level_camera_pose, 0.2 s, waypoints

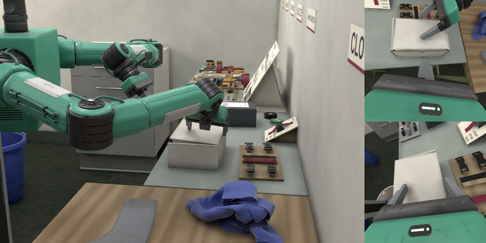R 77 418 1402, 4 69 73, 98 12 -17, 100. L -86 362 1439, 61 76 -24, -37 0 -93, 0. Base. Camera 513, 0 27 96, 100 0 0
R519605600504569573598512483100 L479591610561576476463500407000 B500500500

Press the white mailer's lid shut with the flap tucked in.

R519611601509572568598504482100 L479591610561576476463500407003
